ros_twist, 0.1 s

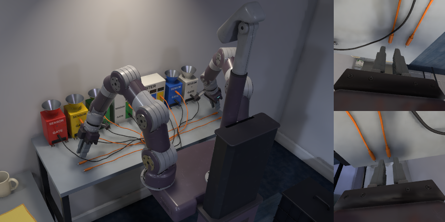R 428 -420 856, 1 -40 -92, 100 2 0, 20. L 413 352 862, -2 40 -91, -100 -3 1, 20. Base. Camera -717 739 1907, 67 -48 -57, -55 -83 7

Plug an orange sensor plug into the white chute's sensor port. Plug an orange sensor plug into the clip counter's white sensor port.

right_twist: {linear: {x: 0.002, y: -0.001, z: -0.092}, angular: {x: 0.00, y: 0.00, z: 0.00}}
right_gripper: {position: 0.020}
left_twist: {linear: {x: 0.002, y: 0.027, z: -0.134}, angular: {x: 0.00, y: 0.00, z: 0.00}}
left_gripper: {position: 0.020}
cmd_vel: {linear: {x: 0.000, y: 0.000}, angular: {z: 0.00}}
